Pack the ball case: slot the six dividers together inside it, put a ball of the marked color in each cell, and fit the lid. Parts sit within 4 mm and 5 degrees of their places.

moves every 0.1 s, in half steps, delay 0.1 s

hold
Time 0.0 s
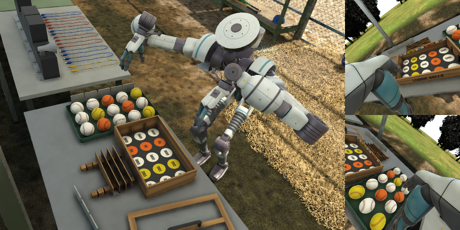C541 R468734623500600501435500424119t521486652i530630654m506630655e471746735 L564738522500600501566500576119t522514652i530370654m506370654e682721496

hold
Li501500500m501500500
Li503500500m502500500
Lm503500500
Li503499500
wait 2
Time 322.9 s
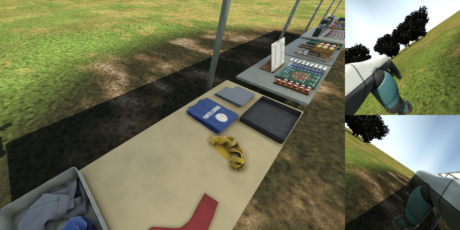C543 R044606465523587544540450577050t521510653i521606655m509554593e099631358 L000606476481587546533550420050t521490653i521394654m509446593e000628375

B535499480
B531499482
B526499485
B521499488
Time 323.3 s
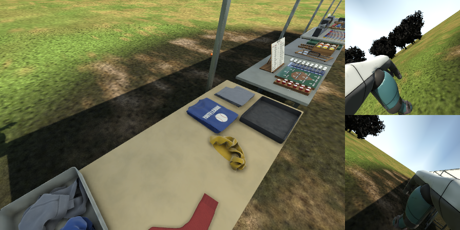C543 R054606473526587543545450574050t521510653i521606655m509554593e103631362 L000607497484587547528550418050t521490653i521394654m509446593e000628398

B517499490
B512500493
B507500496
hold
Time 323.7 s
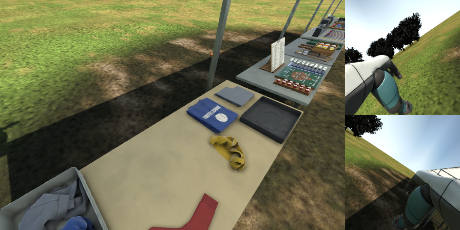C543 R059607476527587542547450573050t521510653i521606655m509554593e105631364 L000607506485587547526550417050t521490653i521394654m509446593e000628407

B503500499
B507500497
B513500495
B518500494
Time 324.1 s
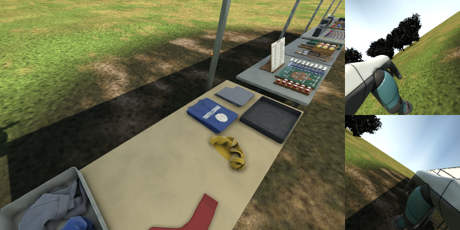C543 R060606476527586542547450572050t521510653i521606655m509554593e105631365 L000606507486587548525550417050t521490653i521394654m509446593e000628411

B523500492
B528500490
B532500488
B536500487
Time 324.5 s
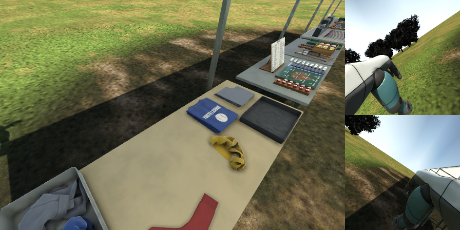C543 R065606484528586541549450571050t521510653i521606655m509554593e108631371 L000606521487587548523550417050t521490653i521394654m509446593e000628427

B541500486
B545500484
B548500483
B552500482
